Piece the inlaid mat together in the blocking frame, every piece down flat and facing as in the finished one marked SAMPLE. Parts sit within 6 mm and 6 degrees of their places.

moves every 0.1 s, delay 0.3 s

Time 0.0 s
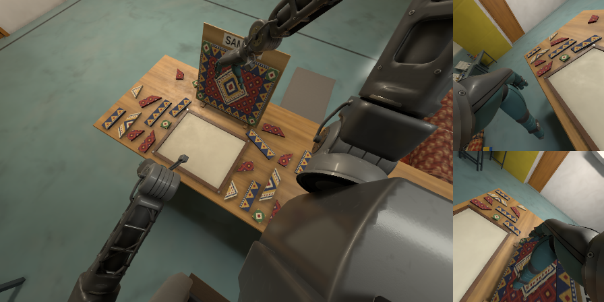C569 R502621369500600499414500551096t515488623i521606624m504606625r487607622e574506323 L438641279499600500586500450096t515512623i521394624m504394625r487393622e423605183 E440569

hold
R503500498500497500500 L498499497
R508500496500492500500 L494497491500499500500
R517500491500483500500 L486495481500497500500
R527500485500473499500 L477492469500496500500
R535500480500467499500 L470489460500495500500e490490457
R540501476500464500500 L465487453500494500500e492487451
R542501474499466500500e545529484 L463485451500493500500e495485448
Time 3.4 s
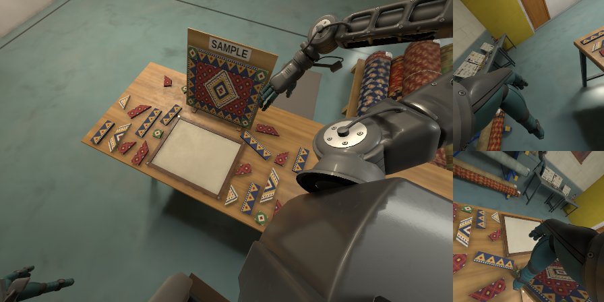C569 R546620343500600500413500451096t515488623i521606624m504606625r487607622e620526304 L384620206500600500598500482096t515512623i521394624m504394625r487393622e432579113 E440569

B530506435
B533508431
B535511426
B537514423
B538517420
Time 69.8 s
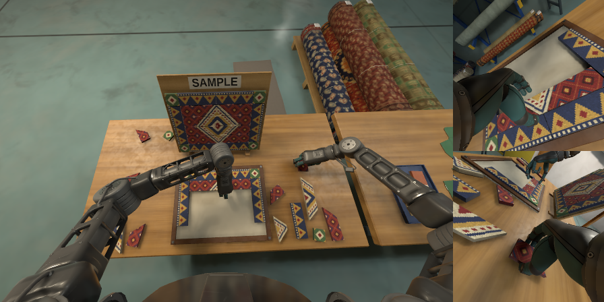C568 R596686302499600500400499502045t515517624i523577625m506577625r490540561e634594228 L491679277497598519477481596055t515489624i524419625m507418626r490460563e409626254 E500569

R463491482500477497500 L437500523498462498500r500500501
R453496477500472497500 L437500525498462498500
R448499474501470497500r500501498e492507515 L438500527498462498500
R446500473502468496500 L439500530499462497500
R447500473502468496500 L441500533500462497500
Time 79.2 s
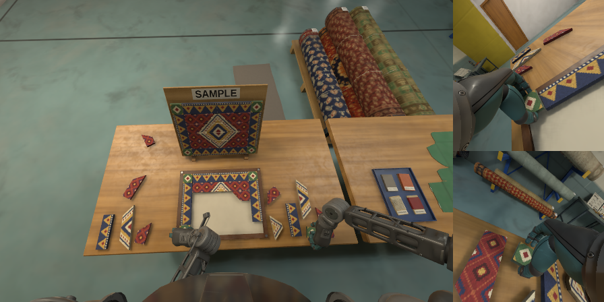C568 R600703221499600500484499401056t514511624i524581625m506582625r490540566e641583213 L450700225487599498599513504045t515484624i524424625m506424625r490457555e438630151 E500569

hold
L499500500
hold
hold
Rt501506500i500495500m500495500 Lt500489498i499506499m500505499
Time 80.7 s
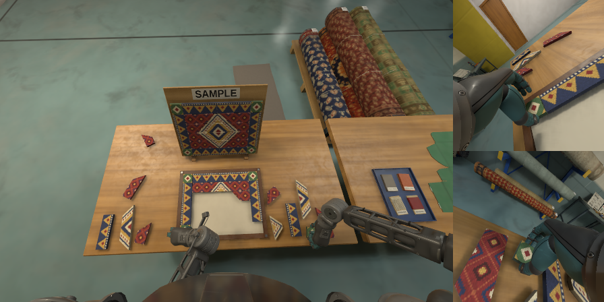C569 R600704221498600500484499401045t515517624i523577625m506577625r490540563e641584213 L448695227488599499599512500056t515489624i524418625m506418625r490458558e436629151 E500569

R487480501501512500500r500501497 L464499545500521499500e461506519
R475486502501523500500 L462500547500522500500r500500502e458504521
R464491504502533499500 L462500547501522499500e457501521
R454495505502539499500m500493499r500501498 L462499547501521499500e457497522
R449498504502541499500 L461499546500521499500e457494523
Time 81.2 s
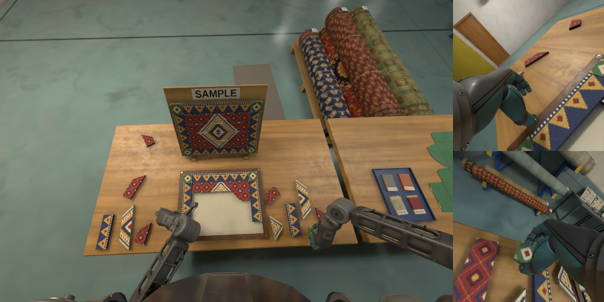C568 R593694222499600501460501408045t515517624i524576625m506576625r490541558e642577209 L429693251489599503592511464056t515489624i524418625m506418625r490459566e417633160 E500569

R447500504502539499500 L461500546500521499500e456491525
R447500505502536499500r500501499 L462500546500521499500e457488526
R448500504501531499500 L464499545501521499500e460485526
R450500504501527498500 L465500544501520499500e462482527
R449500504501523498500 L464500544500520500500
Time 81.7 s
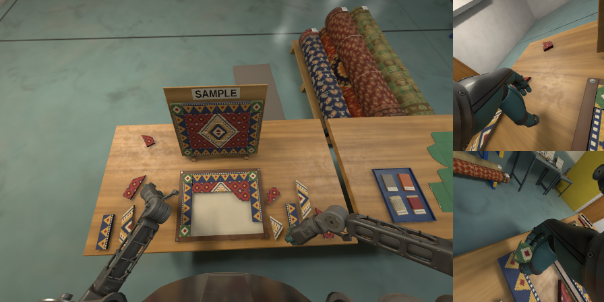C569 R567693225505600503411506455045t515517624i524576625m506577625r490543556e642579210 L409693276492600506572509431056t515489624i524418625m506418625r490459566e395630173 E500569

R448501505501520498500 L463500545500521500500
R453503505500516499500 L466500541500519499500
R461504504500512499500 L472499533500515499500
R474506502500508499500 L481499522500511499500
R484507501501505499500 L489500514500507499500
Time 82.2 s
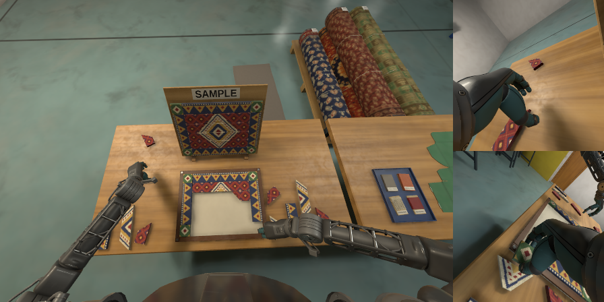C568 R543693227509600501401509488045t515517624i524576625m506577625r490543556e637595216 L393693297495600507546509411056t515489624i524418625m506418625r490459566e377620189 E500569

R493506500 L495501506
R498503500
L500501500
hold
L500500500
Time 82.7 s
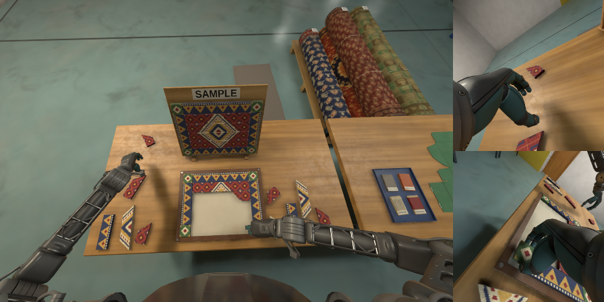C568 R535696227511599501401511496045t515517624i524576625m506577625r490543556e633604218 L387693304497600507536508407056t515489624i524418625m506418625r490459566e372616195 E500569

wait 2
Lt510494501i501493500m500497500
Lt537476497i502476496m500483502r500502512
Lt552453482i502458487m499457496r498485541
Lt542436464i502452476m498441482r494437551
Rt502515498 Lt507432455i501465477m498451476r493398517
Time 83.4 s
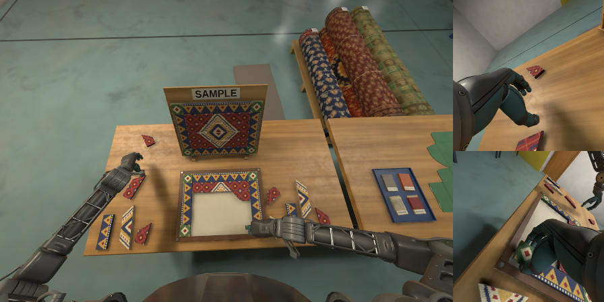C568 R535696227511599501401511496045t515517624i524576625m506577625r490543556e633604217 L387693304497600508536508407056t522486625i524413625m506416626r490460567e372616195 E500569

Lt486451465i501483486r495415489
Lt485477484i500494493m500491491
Lt490493496r499489489
Lt495498500i500500499r500497496
R500502500 L501505505502501501500i500501500
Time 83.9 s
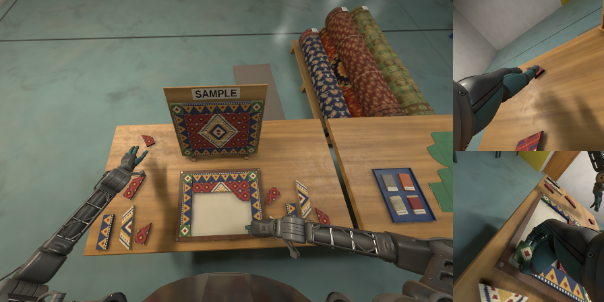C568 R535696227511599501401511496045t516517624i524576625m506576625r490543556e633604217 L387693304497600508536508407031t560398575i527357598m504348604r483358602e372616195 E500569

R500505501 L504510511504501502500i500501500
R501509501500500501500 L508519519507500503500i500496495
R501510500 L510526526510499504500
R501509500 L513531530512500504500e540539513
R500506500 L513531531512500505500e544536515
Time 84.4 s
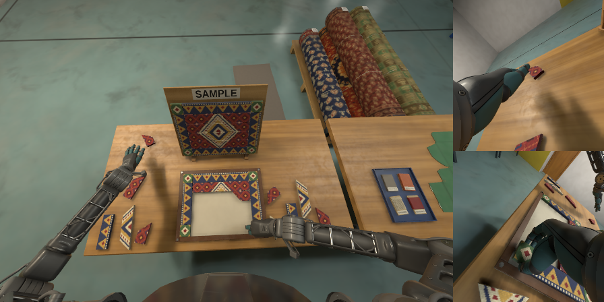C569 R535698228511599501401511496045t516517624i524576625m506576625r490543556e633605218 L388695307495599511535512407027t555396575i526362604m505347602r483355598e377622196 E500569

R500504501 L510526526510500504500i500501500e540529514
L508519518508500503500i501497496e532521510
L504518509
L501520503
R500500500 L500517500
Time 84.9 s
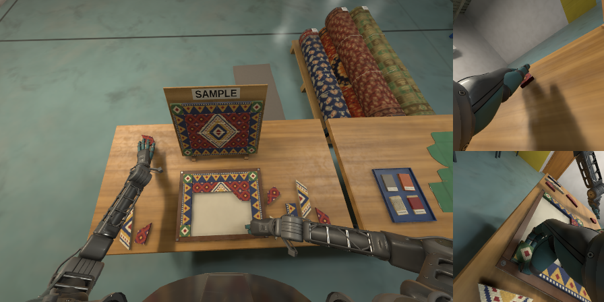C568 R536701228510599501401510496045t516517624i524576625m506576625r490543556e632606218 L393710322488595529533532411027t555396575i526361602m505347602r483355598e397638203 E500569

L501512500
L500507499
L500505499
L500504497i501499498
L501503493
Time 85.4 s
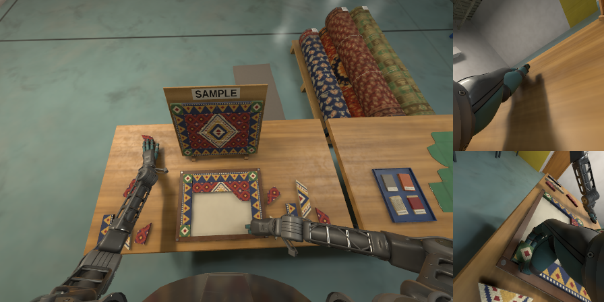C569 R536701228510600501401510496045t516517624i524576625m506576625r490543556e632606218 L394717324487594533533535412030t555396575i526357597m505346601r482355597e403642205 E500569

L503503488m499502502
L504503484i501500498
L504503480i500500498m499502503
L504503477i500500498
L505503473i500500497m499503504
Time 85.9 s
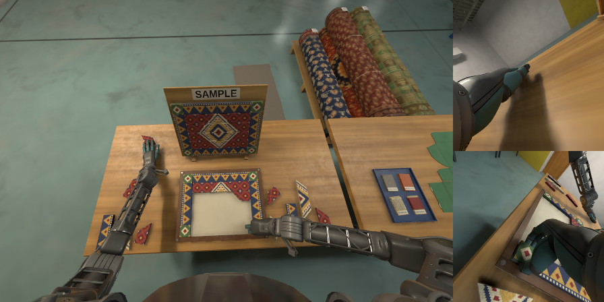C568 R536701228510600501401510496045t516517624i524576625m506576625r490543556e632606218 L395717321487593533533536412030t555396575i527356597m505346600r483355597e404642201 E500569

L506503470i501499496m499502502r500501501
L507503468e501495473
L507503467i500500499e501495473
L506502469i500499501m499504505r500502502e503495474
L506502471m500505506r500502503e504495476
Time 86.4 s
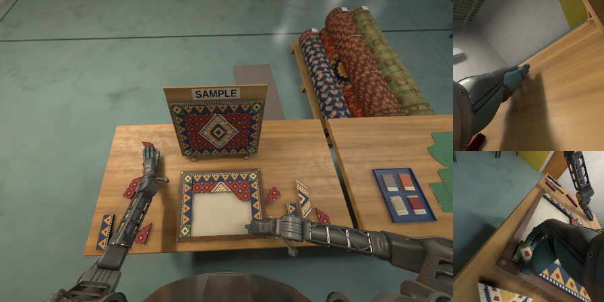C568 R536701228510600501401510496045t516517624i524576625m506576625r490543556e632606218 L397717309487594533533535412031t555396575i527356594m504345600r482355597e405641189 E500569

L505502477i499501503e503495482
L503502484i499502503e502496488
L502501491e499497494
L502499495i500501500m499505506e497498497
L501493497e491496497
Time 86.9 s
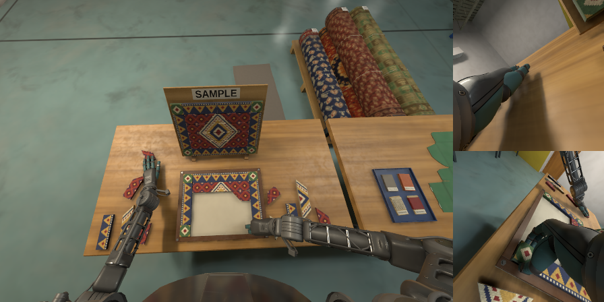C568 R536701228510600501401510496045t516517624i524576625m506576625r490543556e632606218 L400717296487594533533535412031t555396575i527355595m505345600r482355597e407639178 E500569

L500484498i500501501e484491496
L494473488495500498500i500500501m500504504r500500499e466478491
L488465474490500496500m500499498r500499499e449462486
L484461463487500495500m501497496e441448485
L485460461486500495500r500499499
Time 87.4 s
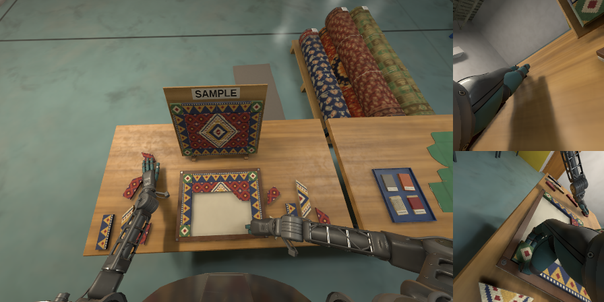C569 R536701228510600501401510496045t516517624i524576625m506576625r490543556e632606218 L400713294488594532533534412028t555396575i527356596m504350606r482356599e400634175 E500569

L490468469488501495500m500498498
L494479480491501496500m500499499
Rt500515497 L497489490495500498500
hold
hold
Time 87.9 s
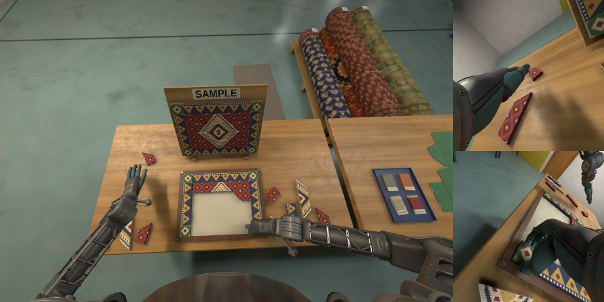C569 R535701228510600501401510496045t516517624i524576625m506576625r490543556e632606218 L394695276496599511535512407030t555396575i527356597m504347602r482355597e376609170 E500569

hold
hold
hold
Lt502501500i500501501
Lt516514508i499508508m500504504r500505505
Lt523541526i499517516m501518514r502535521
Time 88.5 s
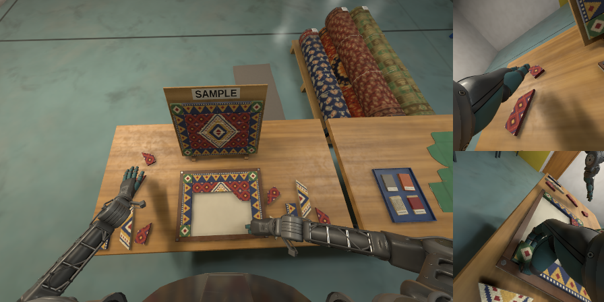C568 R536701228510600501401510496045t515517624i524576625m506577625r490543556e632606218 L393693274497600508535509407030t555396575i527356597m504347602r482355597e375608170 E500569

Lt506570541i498525520m502530519r505583512
Lt465588542i498524517m502537517r507594470
Lt445575524r506562451
Li499513506m500516504
Lt478522497m500506501
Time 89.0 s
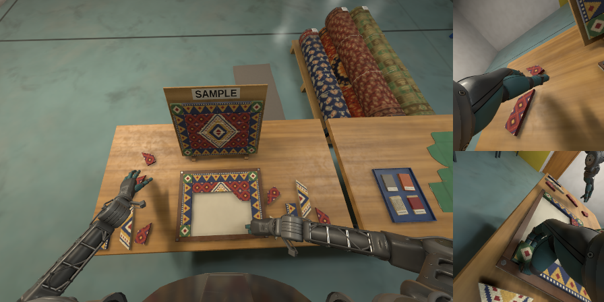C568 R536701228510600501401510496045t515517624i524576625m506577625r490543556e632606218 L393693275497600508535509407070t565465617i525382618m506378622r487441608e375608170 E500569

Lt489509497i500503501m500503500r500501494
Rt501509499i499495499m500496499 L500500500500499500500t492491500i500510501m500510500r500500495
Rt500501500i500499500m500499500 L500499502500495500500t495484501i500513501m500512500
Rt500498500i500502500m500502500 L500500505500490500500t498485501i500512500m500511500
Rt500497500i500504500m500504500 L499501509499484500500t500488500i500511500m500511500
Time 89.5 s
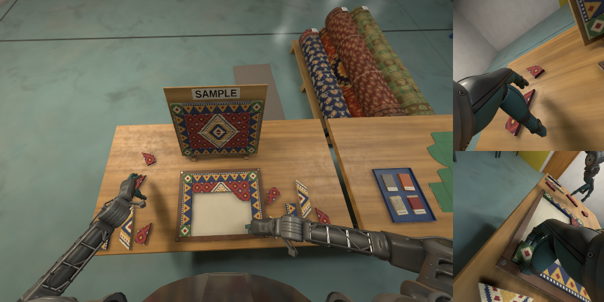C568 R536701228510600501401510496045t515516624i524577625m507577625r490543556e632606218 L393693275496600508536509407090t516505624i523401626m506399626r490460567e375608170 E500569

R501497500t500496500i500505500m500505500 L499501512499478499500t500494500i500510500m500512500e521532509
R500491500 L499500515499474499500t500495500i500504500m500510500e526537514
R501486501t500498500r500498505 L499500516499472500500i500504500m500505500e530539518
R503483502500501500500r500499505 L499500516499473500500t500497500i500501500m500500499
R507484504500503501500r500500506 L499500516499474500500t500499500i500502500m500501500
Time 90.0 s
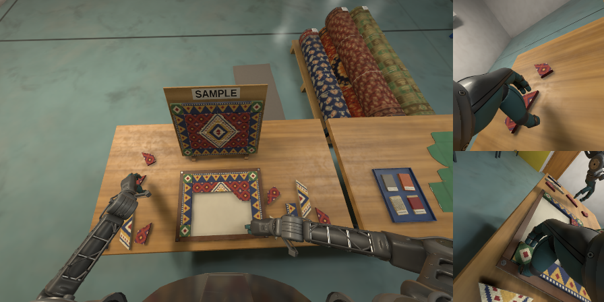C569 R536699228510600501401510496055t515512624i524582625m507582626r490543556e633605218 L392693280495600505567507426059t515490625i523416626m506416626r490460566e384621173 E500569

R511488506500506501500r500499505 L499500516499475500500t500497500i500501500m500503500
R516493509500509501500r500499505 L500501516500476499500t500501500m500501500
R519496510500512501500r500499503 L499500516500477499500t500501500
R521499511500514501500 L498500515499478500500t500501500
R521500511500515501500 L498500516499479500500e519513534
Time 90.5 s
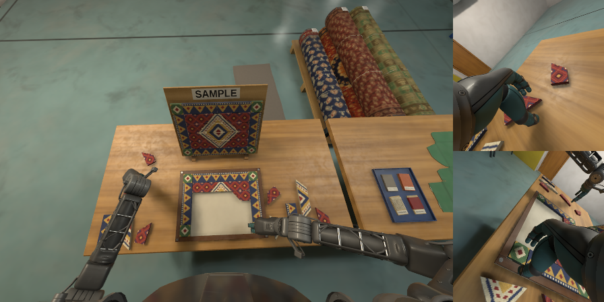C568 R541693231509600500401509506056t515511624i524582625m507582626r490541565e636597215 L392693289495600502593506464055t515488625i523418626m506418625r490460566e401638186 E500569

R522501512500517501500 L498500516500480499500e517510534
R522500511500519501500 L498500516500481499500e516507533
R522500510500520501500 L498500515500481500500
R521500511501521501500 L498500516500483500500
R521500512501523501500 L499500516500484499500
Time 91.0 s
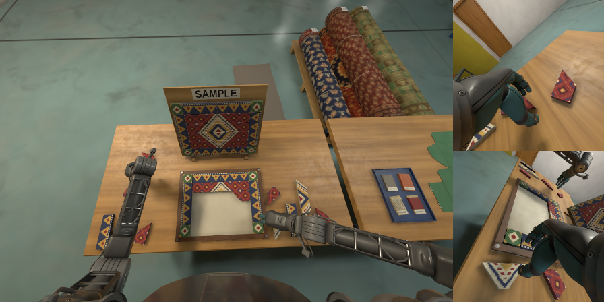C569 R553693237507600497407507537056t515511624i524582625m507582626r490540566e640588210 L391693297496600500600504501056t515488625i523418626m506418625r490460566e411645204 E500569

R520500511500525501500 L498500515500485499500
R521500511500527501500 L499500515500486499500
R521500511501528501500 L498500516500487500500
R522500512501530501500 L498499516500488500500
R521500512501532500500 L499500516500489499500
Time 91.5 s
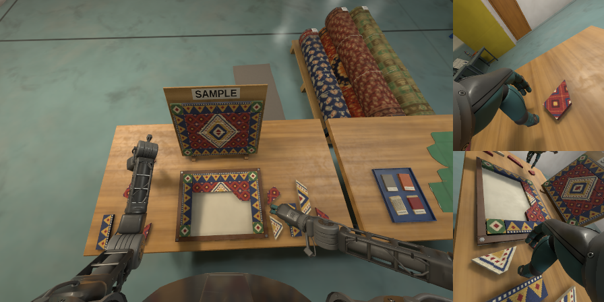C568 R562693242504600495429506570056t515511624i524582625m507582626r490540566e642581207 L390693304497600499596503527056t515488625i523418626m506418625r490460566e419646220 E500569

R521500511501533500500 L498500515500490499500
R520500511501534500500 L497501515501491499500
R521501511501536500500 L498503515501492500500
R521500511501538500500 L499506513500494500500
R521500511501539500500 L499508509500496500500
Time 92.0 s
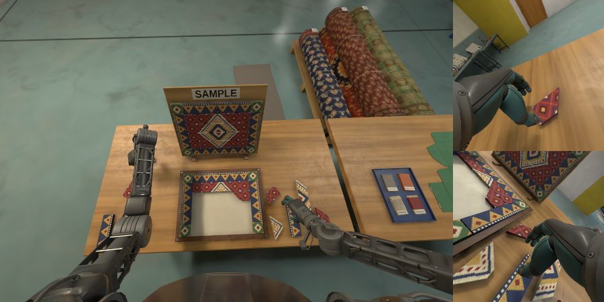C568 R574693248500600495479505598056t515511624i524582625m507582626r490540566e642580206 L389693312499600499589501546056t515488625i523418626m506418625r490460566e422642233 E500569

R521500511501540499500 L499510506
R520501511501542499500 L499510503501499499500
R521500512501544499500
R521501512501546499500 L500501501500500500500
R521502511500547499500 L500500500
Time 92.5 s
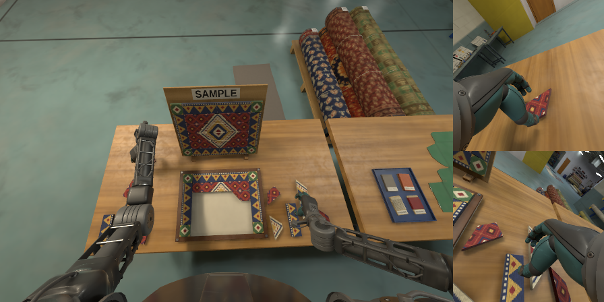C569 R585693254498600497549503587056t515511624i524582625m507582626r490540566e640587206 L388697317499600500586501552056t515488625i523418626m506418625r490460566e424639240 E500569

R519504510500545499500
R516506509500540499500
R512508507499531499500
R508510504499521499500
R505510502500512499500
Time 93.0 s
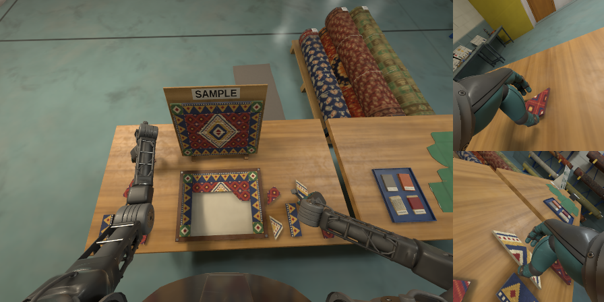C568 R596695260498600500598502519056t515511624i524582625m507582626r490540566e636601208 L388698317499600500586501552056t515488625i523418626m506418625r490460566e424639240 E500569

R502506501500505500500
hold
hold
hold
L500507500
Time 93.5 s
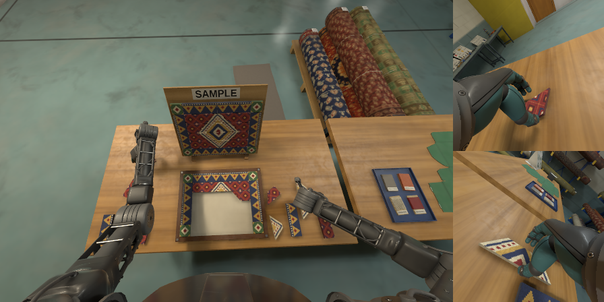C568 R598698261499600499600501503056t515511624i524582625m507582626r490540566e633606208 L388698317499600500586501552056t515488625i523418626m506418625r490460566e424639240 E500569

L500513501
L501514501
L501510500
L500507499
L500504500501499500500
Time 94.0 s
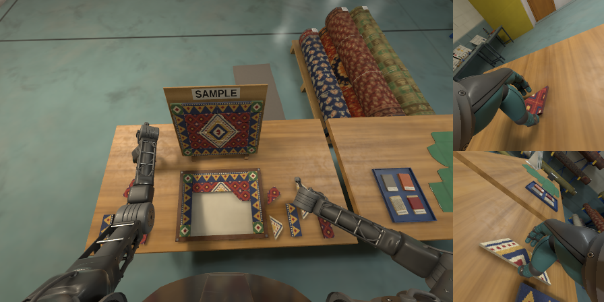C568 R598698261499600499600501504056t515511624i524582625m507582626r490540566e633606208 L388702317500600499585501552056t515488625i523418626m506418625r490460566e424639241 E500569

hold
L500500500500500500500
hold
hold
Lt500495500i500505500m500505500
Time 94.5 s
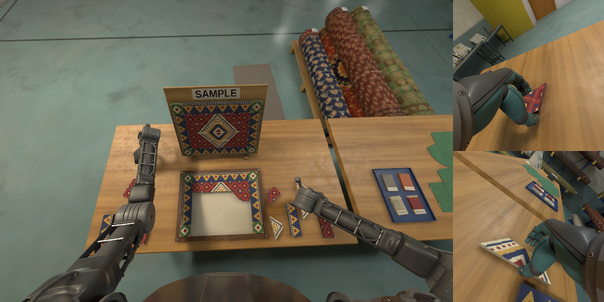C568 R598698261499600499600501504056t515511624i524582625m507582626r490540566e633606208 L388704317500600500585500552056t515488625i523418626m506418625r490460566e425639242 E500569

L500501500
Lt500495500i500505500m500505500
Lt500496500i500505500m500505500
Lt500499500i500501500m500501500
Lt500493499i500503499m500502499r500500499
Lt501487498i500505499m500504499r500500497
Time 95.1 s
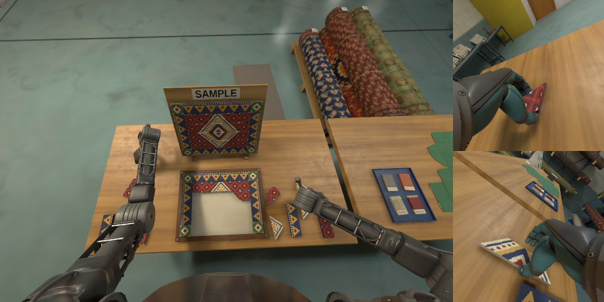C568 R598698261499600499600501504056t515511624i524582625m507582626r490540566e633606208 L388704317499600500585500552047t515485625i524423626m506423625r490460566e424639242 E500569

L500498500t501485498i500507499m500506499
L500489500t501485498i499508499m500508499r500500497
L501480499i499509499r500500497
L506477496500504500500r500500497
L513480491499510500500r500500497
L525486482499520502500e496514464
L536491474499528503500r500499497e494516449
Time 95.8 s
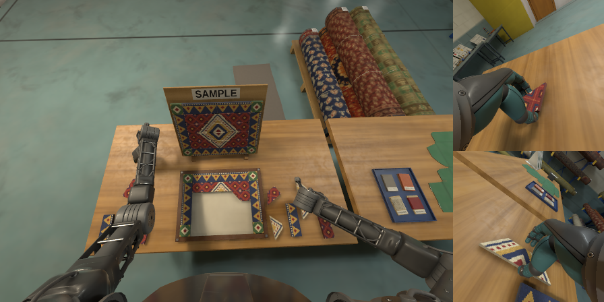C568 R598698261499600499600501504056t515511624i524582625m507582626r490540566e633606208 L389698317499600500586500552045t515483625i524424625m507423625r490460561e424640239 E500569

L545496466499535503500e491515439
L550499463499539504500e487509435
L552501462500541504500i499508499r500499499e482502437
L553501462500541504500e476495442
R500501500 L552500461501541503500e472489448
